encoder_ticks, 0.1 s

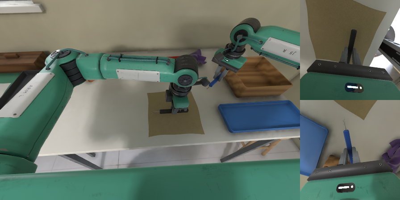R joints 95 62 -93 106 -88 91 -86, 557 -352 101, 0 0 -100, 76 65 0, 15. L joints 84 2 -87 105 85 -94 13, 411 -122 63, 0 1 -100, -100 -1 0, 15. Torso joints 510. Head -3 53. Camera 129 -6 513, 60 -3 -80, -5 -100 0
3127,2755,991,3259,1052,3078,1066,15,3004,2071,1054,3241,3013,976,2201,15,510,2016,2649

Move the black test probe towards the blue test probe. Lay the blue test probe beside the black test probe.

3136,2759,996,3267,1060,3088,1162,8,3001,2046,1044,3211,3004,988,2196,9,507,2016,2650
